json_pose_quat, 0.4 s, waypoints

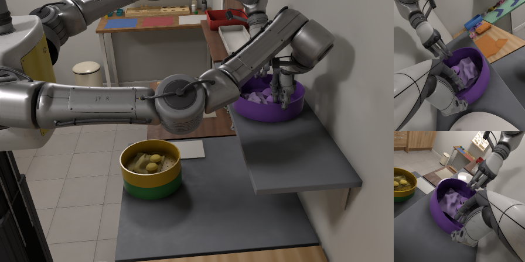R 770 -41 412, 0 0 -100, -8 100 0, 25, tips 15 30 135, 25 72 135, 7 71 135, -11 43 71. L 748 167 413, -1 0 -100, -14 99 0, 26, tips 15 -29 134, 25 -72 135, 6 -72 135, -11 -44 71. Base. Camera 464 -963 919, 6 84 -54, 100 -9 -3
{"right": {"position": [0.770, -0.041, 0.412], "rotation": [0.002, 0.041, -0.999, 0.001], "gripper": 0.025, "thumb": [0.015, 0.030, 0.135], "index": [0.025, 0.072, 0.135], "middle": [0.007, 0.071, 0.135], "ring": [-0.011, 0.043, 0.071]}, "left": {"position": [0.748, 0.167, 0.413], "rotation": [0.003, 0.068, -0.998, -0.001], "gripper": 0.026, "thumb": [0.015, -0.029, 0.134], "index": [0.025, -0.072, 0.135], "middle": [0.006, -0.072, 0.135], "ring": [-0.011, -0.044, 0.071]}, "base": [0.000, 0.000, 0.000]}

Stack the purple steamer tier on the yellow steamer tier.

{"right": {"position": [0.770, -0.042, 0.394], "gripper": 0.015, "thumb": [0.016, 0.036, 0.133], "index": [0.025, 0.069, 0.135], "middle": [0.007, 0.068, 0.135], "ring": [-0.011, 0.044, 0.071]}, "left": {"position": [0.748, 0.167, 0.393], "gripper": 0.017, "thumb": [0.016, -0.040, 0.132], "index": [0.025, -0.068, 0.134], "middle": [0.006, -0.067, 0.134], "ring": [-0.011, -0.044, 0.070]}}
